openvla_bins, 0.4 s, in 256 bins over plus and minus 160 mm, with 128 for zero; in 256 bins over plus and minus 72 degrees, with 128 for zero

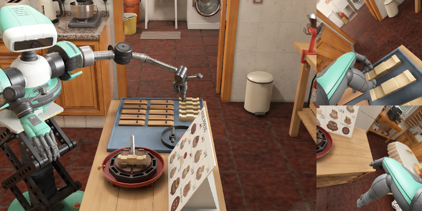R -396 154 1358, 0 89 46, 80 28 -54, 96, tips 15 -12 123, 21 106 124, 4 106 125, -13 107 122, -28 104 102. L 141 -45 2225, 1 89 46, -4 46 -89, 30, tips 15 -24 124, 23 -69 125, 6 -69 125, -10 -40 66, -22 -39 59. Base. Camera 1030, 0 -89 -46

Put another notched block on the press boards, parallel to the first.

128 128 128 128 128 128 255 128 128 128 128 128 128 128 128 128 128 128 128 128 128 128 128 133 131 128 128 128 73 128 126 128 128 130 128 128 130 128 128 128 128 128 128 128 128 128 128
